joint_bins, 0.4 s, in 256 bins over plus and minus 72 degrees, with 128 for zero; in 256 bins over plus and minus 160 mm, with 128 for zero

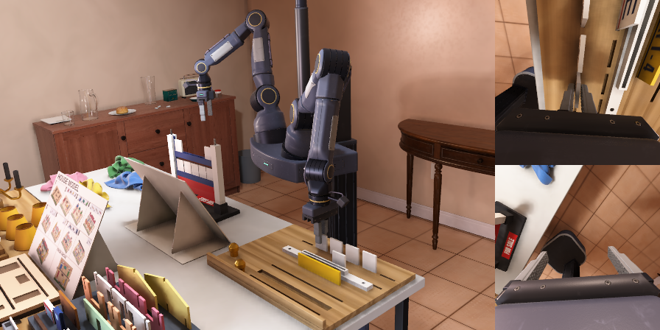R joints 3 -6 -30 119 -24 56 10, 269 -411 298, 0 0 -100, -52 -85 0, 110. L joints 75 35 8 112 141 -18 74, 195 526 52, 0 0 -100, 96 30 0, 12. Torso joints 586. Base. Camera 865 1778 737, -32 -90 -29, -93 35 -7

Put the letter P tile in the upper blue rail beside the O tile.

128 128 128 128 128 128 128 255 128 127 128 128 128 127 128 0 128 128 128 128
